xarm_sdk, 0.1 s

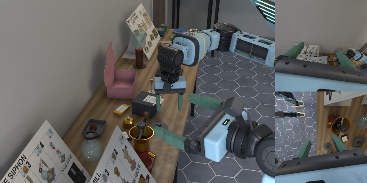R 475 -168 1077, 0 0 -100, 96 26 0, 70. L 380 362 1401, 89 -46 -7, -45 -88 16, 110. Base. Camera 315 949 1792, 21 -84 -50, -97 -23 -2
right.set_servo_cartesian([475.2, -167.8, 1077.4, 180.0, 0.1, 105.3])
right.set_gripper_position(539)
left.set_servo_cartesian([379.8, 361.7, 1400.5, 113.5, -80.2, 39.4])
left.set_gripper_position(850)
base.move(0.0, 0.0, 0.0)

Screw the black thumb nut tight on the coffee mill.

right.set_servo_cartesian([453.9, -171.5, 1084.4, 180.4, 0.3, 107.4])
left.set_servo_cartesian([380.0, 361.7, 1400.5, 113.8, -80.2, 39.1])
base.move(0.0, -0.1, 0.0)
